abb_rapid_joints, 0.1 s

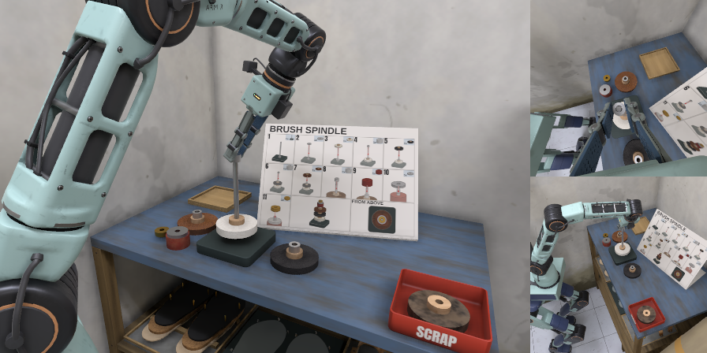R joints 14 22 31 80 22 84 -99, 477 214 246, -19 51 -84, 94 35 0, 25. Torso joints 239. Base. Camera 22 -424 443, 61 72 -31, 76 -65 0
MoveAbsJ [14.1,22.1,30.7,80.5,21.8,84.1,-98.7], vmax, fine, tool0;
g_MoveTo 25.1;
Set_torso [238.9];
Set_base [0.0,0.0,0.0];

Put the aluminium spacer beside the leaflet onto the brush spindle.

MoveAbsJ [14.1,22.2,30.7,81.2,21.8,83.4,-99.1], vmax, fine, tool0;
g_MoveTo 21.3;
Set_base [-0.1,-0.1,0.0];
